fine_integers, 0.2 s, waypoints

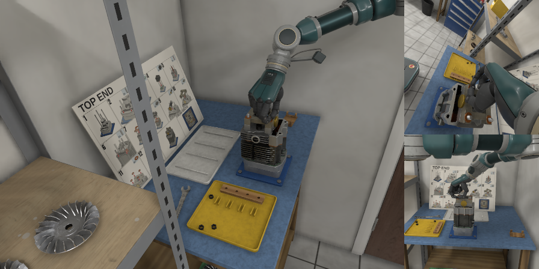R 473 -236 1001, -1 4 -100, 24 97 4, 1, tips 18 35 106, 18 57 108, 6 44 66, -10 40 59, -21 39 54. Base. Camera 308 440 1443, 41 -72 -57, -90 -43 -10
47343,-23623,100149,-3836,-31056,-632,84,1841,3465,10573,1847,5721,10761,647,4378,6642,-950,4001,5896,-2104,3947,5352,0,0,0

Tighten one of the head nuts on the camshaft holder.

47611,-23818,100144,-8815,-30172,-614,0,1829,4051,10302,1946,5021,10361,647,4378,6342,-950,4101,5696,-2093,4027,5231,19,-7,-3
